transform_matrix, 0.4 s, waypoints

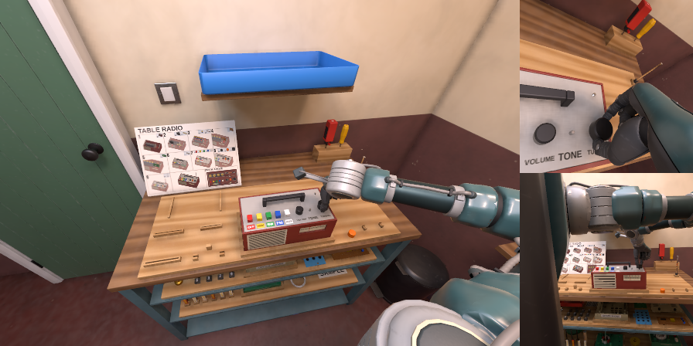R 377 -435 161, 1 1 -100, 63 -78 0, 17, tips 15 24 124, 15 68 125, 6 45 63, -10 43 56, -22 41 51. Base. Head -31 40. Camera 124 -49 636, 66 -39 -64, -51 -86 0
matrix: 0.777 0.629 0.008 0.377 0.629 -0.777 0.009 -0.435 0.012 -0.002 -1.000 0.161; gripper: 0.017; thumb: 0.015 0.024 0.124; index: 0.015 0.068 0.125; middle: 0.006 0.045 0.063; ring: -0.010 0.043 0.056; little: -0.022 0.041 0.051
base: 0.000 0.000 0.000
head: -0.532 0.694

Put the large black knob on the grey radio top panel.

matrix: 0.777 0.630 0.008 0.377 0.630 -0.777 0.009 -0.436 0.012 -0.002 -1.000 0.155; gripper: 0.002; thumb: 0.016 0.035 0.121; index: 0.016 0.057 0.122; ring: -0.010 0.044 0.056; little: -0.021 0.041 0.052
